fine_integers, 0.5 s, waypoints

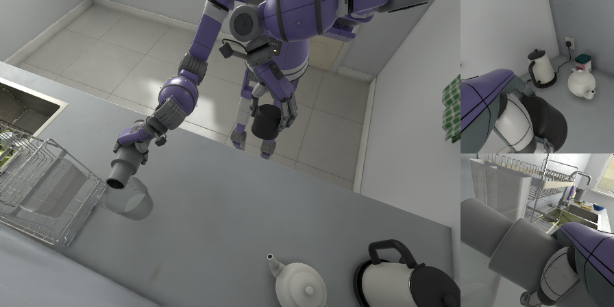R 610 -283 159, 38 -8 -92, 26 -95 19, 46, tips 15 12 125, 20 78 124, 5 70 125, -13 75 121. L 440 88 359, 29 2 -96, -22 -97 -9, 65, tips 14 -8 124, 20 -87 125, 4 -88 125, -13 -83 122. Camera 814 129 835, -45 -16 -88, -38 92 2
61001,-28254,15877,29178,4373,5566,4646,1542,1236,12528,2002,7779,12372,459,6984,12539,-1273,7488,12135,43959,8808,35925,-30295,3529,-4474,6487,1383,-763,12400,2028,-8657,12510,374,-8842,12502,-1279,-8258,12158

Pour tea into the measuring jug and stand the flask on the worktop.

60589,-28391,16468,29259,4553,3620,3152,1866,6031,11510,2027,4811,11749,490,5483,12001,-1234,6614,11958,43890,8837,35971,-30296,3528,-4478,4950,1882,-6861,10107,1969,-4715,11592,529,-6725,12103,-1208,-7251,11994
